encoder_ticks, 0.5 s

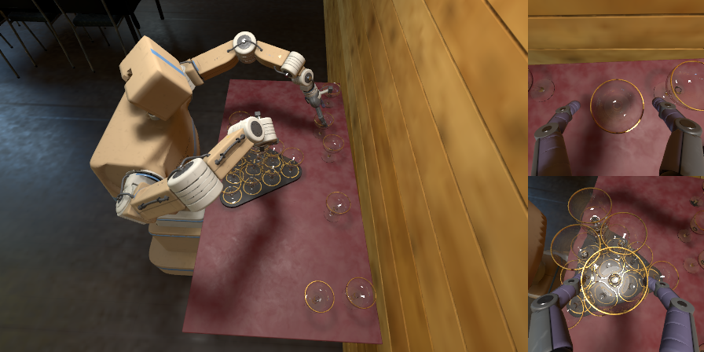R joints 140 13 -114 95 -29 44 -170, 378 22 250, -9 53 -85, 99 17 0, 85, tips 0 -53 146, 0 49 147. L joints 118 25 -123 62 -53 8 -137, 661 315 130, 53 0 -85, 0 -100 0, 108, tips 0 62 146, 0 -62 147. Torso joints 306. Base. Camera 425 -616 1009, -3 55 -84, 100 5 0
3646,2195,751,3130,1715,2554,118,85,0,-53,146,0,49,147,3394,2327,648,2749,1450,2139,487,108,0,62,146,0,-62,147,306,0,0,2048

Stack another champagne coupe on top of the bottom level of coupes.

3646,2197,749,3130,1714,2555,116,71,0,-39,146,0,28,145,3395,2327,649,2751,1449,2138,488,108,0,62,146,0,-62,147,306,0,0,2048
